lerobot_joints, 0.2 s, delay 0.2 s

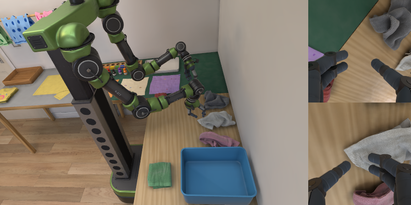R joints -26 19 75 9 -112 27, 547 6 72, 35 2 -94, 94 2 35, 30, tips 0 -24 145, 12 23 147, -12 23 146. L joints 21 4 106 48 -93 114, 516 275 163, 10 -14 -99, 56 -81 17, 40, tips 0 29 145, 12 -28 146, -12 -28 147. Torso joints 718. Base. Camera 508 -933 1062, -18 73 -66, 98 9 -17
{"right_j1.pos": -26.3, "right_j2.pos": 19.5, "right_j3.pos": 74.9, "right_j4.pos": 9.0, "right_j5.pos": -111.5, "right_j6.pos": 26.6, "right_grip.pos": 24, "right_thumb_x.pos": 0.0, "right_thumb_y.pos": -24.2, "right_thumb_z.pos": 145.5, "right_index_x.pos": 11.5, "right_index_y.pos": 22.9, "right_index_z.pos": 146.5, "right_middle_x.pos": -11.5, "right_middle_y.pos": 22.7, "right_middle_z.pos": 146.4, "left_j1.pos": 20.9, "left_j2.pos": 3.9, "left_j3.pos": 106.4, "left_j4.pos": 48.0, "left_j5.pos": -92.8, "left_j6.pos": 114.1, "left_grip.pos": 32, "left_thumb_x.pos": 0.0, "left_thumb_y.pos": 28.9, "left_thumb_z.pos": 145.3, "left_index_x.pos": 11.5, "left_index_y.pos": -28.1, "left_index_z.pos": 146.4, "left_middle_x.pos": -11.5, "left_middle_y.pos": -27.9, "left_middle_z.pos": 146.7, "t1.pos": 717.8, "forward.pos": 0.0, "left.pos": 0.0, "turn_left.pos": 0.0}

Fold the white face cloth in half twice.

{"right_j1.pos": -24.8, "right_j2.pos": 26.8, "right_j3.pos": 60.9, "right_j4.pos": 15.7, "right_j5.pos": -110.6, "right_j6.pos": 34.6, "right_grip.pos": 24, "right_thumb_x.pos": 0.0, "right_thumb_y.pos": -23.9, "right_thumb_z.pos": 145.4, "right_index_x.pos": 11.5, "right_index_y.pos": 22.9, "right_index_z.pos": 146.5, "right_middle_x.pos": -11.5, "right_middle_y.pos": 23.1, "right_middle_z.pos": 146.4, "left_j1.pos": 21.0, "left_j2.pos": 3.9, "left_j3.pos": 106.5, "left_j4.pos": 48.0, "left_j5.pos": -92.8, "left_j6.pos": 114.1, "left_grip.pos": 32, "left_thumb_x.pos": 0.0, "left_thumb_y.pos": 29.0, "left_thumb_z.pos": 145.2, "left_index_x.pos": 11.5, "left_index_y.pos": -28.7, "left_index_z.pos": 146.6, "left_middle_x.pos": -11.5, "left_middle_y.pos": -29.0, "left_middle_z.pos": 147.0, "t1.pos": 717.9, "forward.pos": 0.2, "left.pos": -0.1, "turn_left.pos": 0.0}
